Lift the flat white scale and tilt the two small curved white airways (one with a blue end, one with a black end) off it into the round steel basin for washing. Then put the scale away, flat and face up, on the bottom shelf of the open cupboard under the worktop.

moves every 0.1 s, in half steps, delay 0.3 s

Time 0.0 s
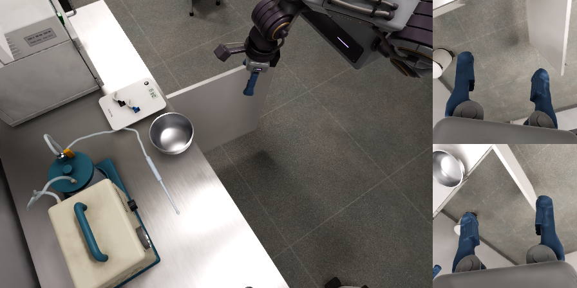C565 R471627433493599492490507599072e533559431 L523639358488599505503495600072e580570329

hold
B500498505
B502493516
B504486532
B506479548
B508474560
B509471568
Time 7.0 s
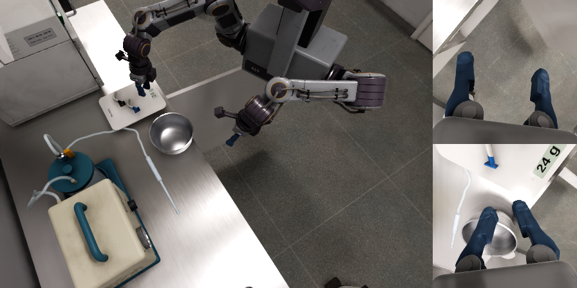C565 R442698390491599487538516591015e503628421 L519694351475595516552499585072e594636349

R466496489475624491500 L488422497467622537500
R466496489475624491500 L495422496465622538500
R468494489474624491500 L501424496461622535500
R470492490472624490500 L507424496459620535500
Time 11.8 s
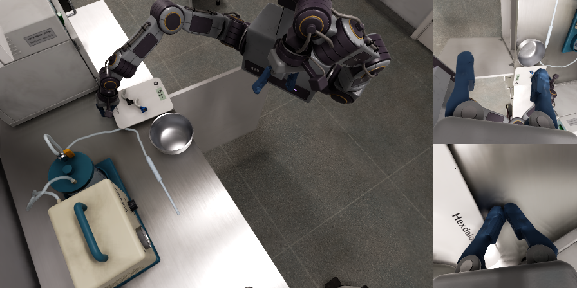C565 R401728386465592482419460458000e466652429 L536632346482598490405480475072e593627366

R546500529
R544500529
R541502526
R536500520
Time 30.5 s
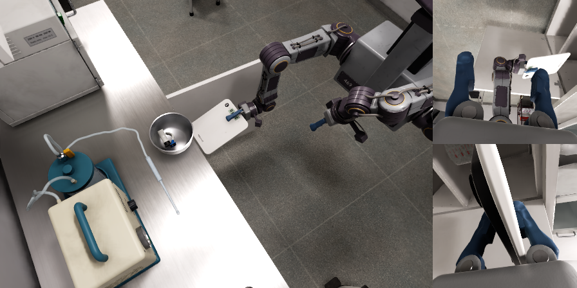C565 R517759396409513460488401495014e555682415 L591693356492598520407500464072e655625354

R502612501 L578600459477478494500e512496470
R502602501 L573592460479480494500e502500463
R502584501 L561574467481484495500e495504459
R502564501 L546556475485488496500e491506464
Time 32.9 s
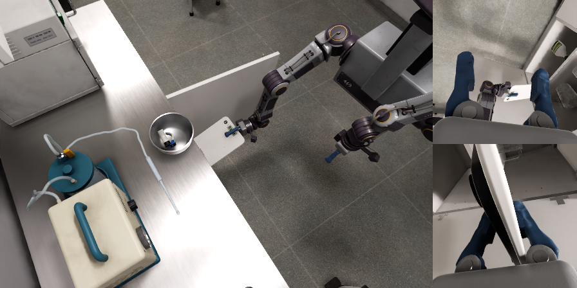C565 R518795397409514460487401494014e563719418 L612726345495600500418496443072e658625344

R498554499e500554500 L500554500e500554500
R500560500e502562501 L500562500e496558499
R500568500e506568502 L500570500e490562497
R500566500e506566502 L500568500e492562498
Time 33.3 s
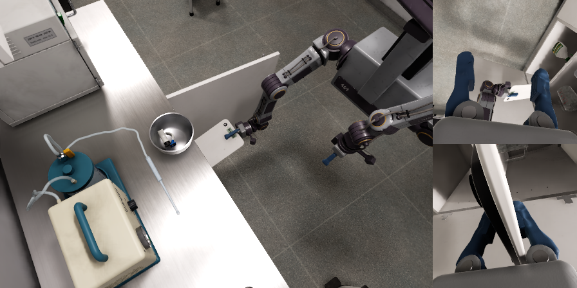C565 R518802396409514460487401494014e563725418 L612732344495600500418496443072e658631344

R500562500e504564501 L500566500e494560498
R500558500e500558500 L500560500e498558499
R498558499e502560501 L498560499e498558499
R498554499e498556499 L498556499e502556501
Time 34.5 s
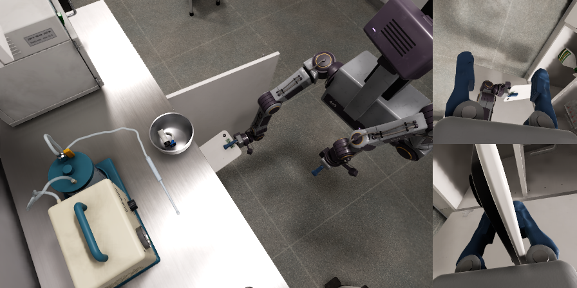C565 R518831396409514460487401494014e564755418 L612762344495600500418496443072e657660344

R500556500e498556499 L499558502e502558501
R500558500e500558500 L499558502e500558500
R500556500e500556500 L500556500e502558501
R498556499e500558500 L498558499e500558500
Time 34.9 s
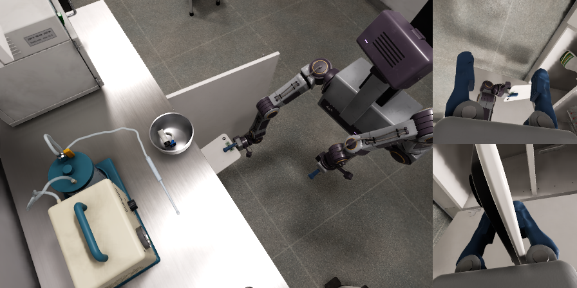C565 R518841396409514460487401494014e564764418 L612772344495600500418496443072e657669344

R498556499e498556499 L498558499e500558500
R498556499e500558500 L498560499e500558500
R500558500e500558500 L500560500e500558500
R500558500e502560501 L500560500e498558499
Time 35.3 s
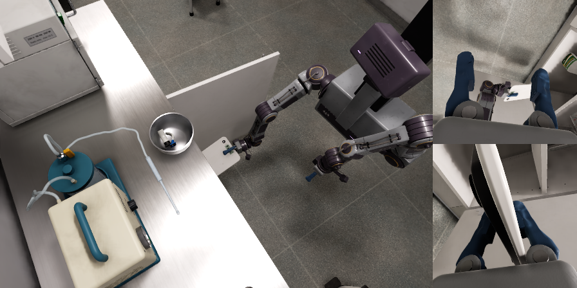C565 R518850396409514460487401494014e564774418 L612781344495600500418496443072e657679344

R500556500e500556500 L500556500e500556500
R498554499e500556500 L500556500e500556500
R498554499e500556500 L498556499e500556500
R498554499e500556500 L498556499e500556500
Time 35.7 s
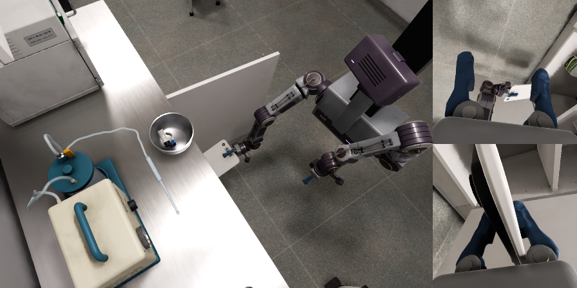C565 R518860396409514460487401494014e564783418 L612791344495600500418496443072e657688344

R500554500e500554500 L498556499e500556500
R500556500e500556500 L500556500e500556500
R500556500e500556500 L500556500e500556500
R498554499e500556500 L500556500e500556500
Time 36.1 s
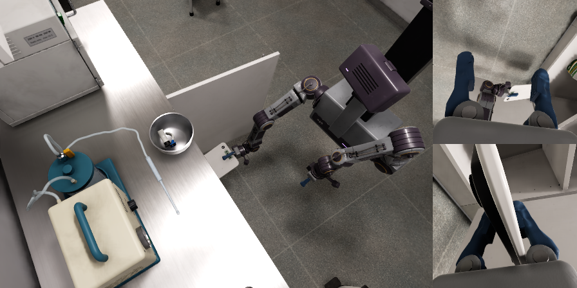C565 R518869396409514460487401494014e564792418 L612800344495600500418496443072e657697344

R498552499e499552498 L498554499e502556501
R498554499e499554498 L498556499e502556501
R498556499e498556499 L498556499e502558501
R500554500e498556499 L500556500e502558499
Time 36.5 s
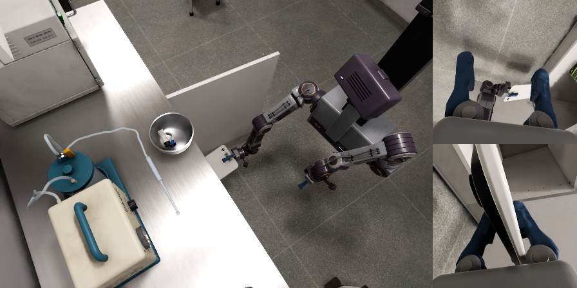C565 R518877396409514460487401494014e564802418 L612808344495600500418496443072e657706344

R499550502e496550499 L499552502e506556500
R499542502e493542496 L499544502e508552500
R498534501e495534496 L498536499e508542502
R498524499e498526499 L498526499e504530501
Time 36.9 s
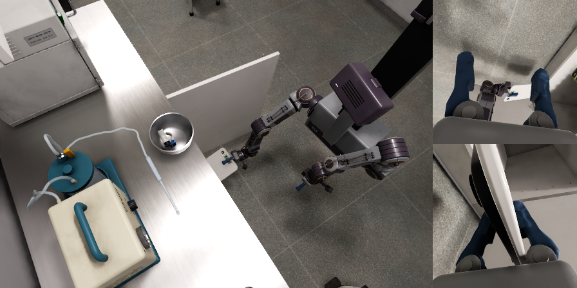C565 R518886396409514460487401494014e564811418 L612817344495600500418496443072e657716344

R498516499 L498518499e500518500
hold
L500506500
hold
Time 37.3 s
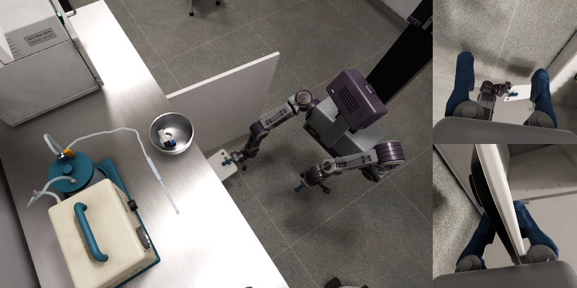C565 R518892396409514460487401494014e563817418 L612823345495600500418496443072e658723344

hold
hold
B501499500
B508499500
B519498500
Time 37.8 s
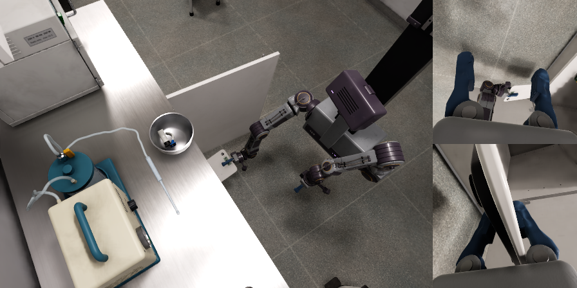C565 R518893396409514460487401495014e563818418 L612824345495600500418496443072e658724344

B531496500
B541495500
B550494501
B558493501
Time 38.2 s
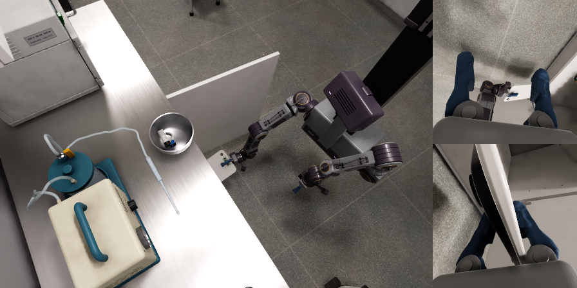C565 R515894395409514460487401494014e560818416 L609824343496600500418496443072e655724342

B564492500
B567491500
B568491500
B566492500
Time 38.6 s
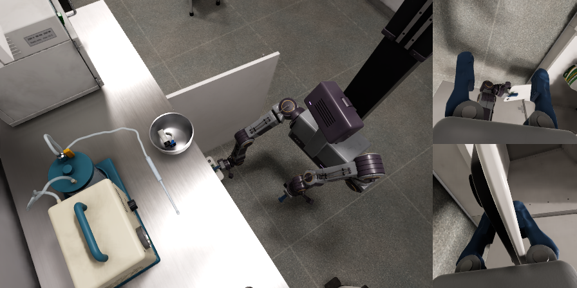C565 R495893383410514460487401494014e543818406 L589824331495600500418496443072e638724332

B563493500
B557493501
B550494501
B540495500
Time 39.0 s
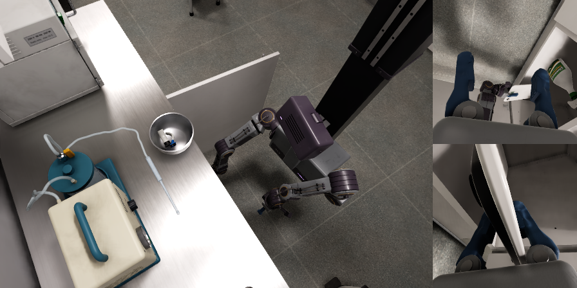C565 R469893369409514460487401495014e518818392 L563824317495600499418496443072e613724318

B530496500
B518497500
B507499500
hold
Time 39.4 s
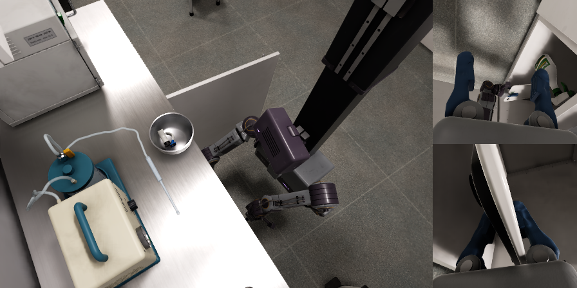C565 R451893358409514460487401495014e499818381 L546824306495600499418496443072e594724307

hold
hold
hold
hold
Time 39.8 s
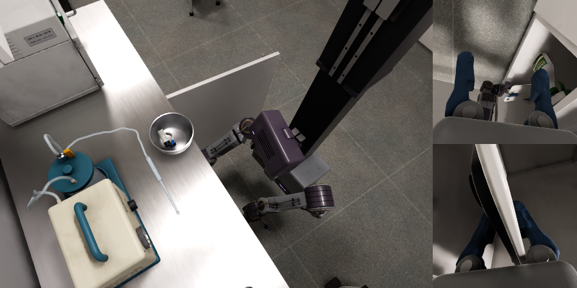C565 R450893357410514460487401494014e495818378 L544824305495600500418496443072e590724305

R489502495
R484506489
R470512481
R456516471
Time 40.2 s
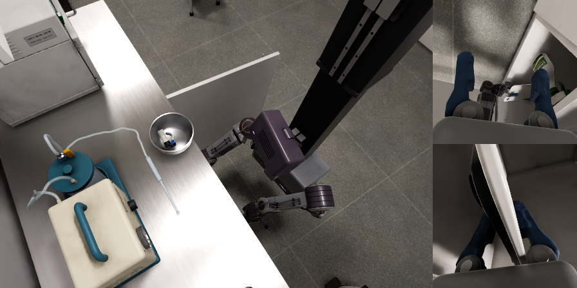C565 R449893357410514460487401495014e495818379 L544824305495600499418496443072e590724305

R450520470
R452522470
R465524478
R476522483501500498500
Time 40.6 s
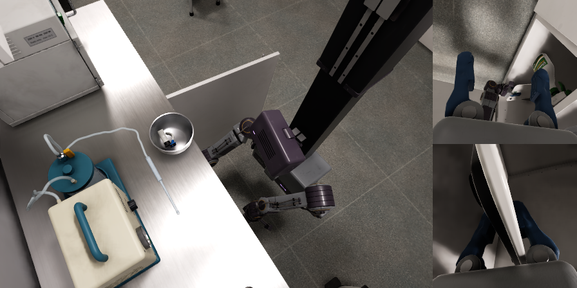C565 R444896354409514460487401494014e497821379 L544824305495600499418496443072e590724305

R484522489502500494500
R489520493502500492500
R495520496505500491500
R500520500506500487540
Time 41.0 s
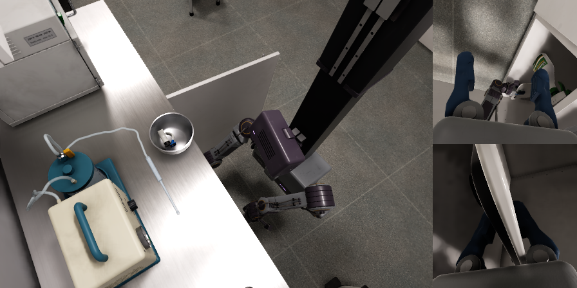C565 R439900350410515460487401494014e502828381 L544824305495600499418496443072e590724305

R501518502506500485500
R501512502506500487500
R500506500
R498502499501500496500
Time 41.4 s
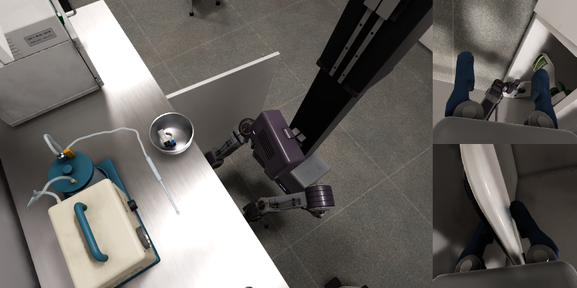C565 R438903350411521460481402491014e504830381 L544824305495600500418496443072e590724305

hold
hold
hold
hold
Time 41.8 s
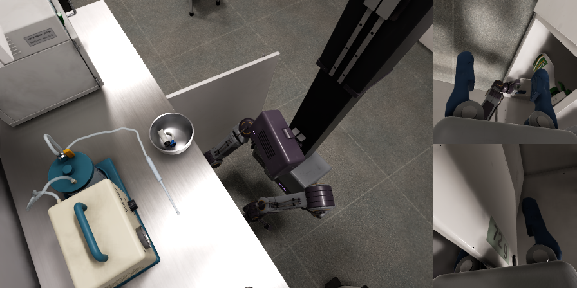C565 R438905350412526461476403489046e502828381 L544824305495600500418496443072e590724305

R505500504
R512500508
R527500516
R537500523
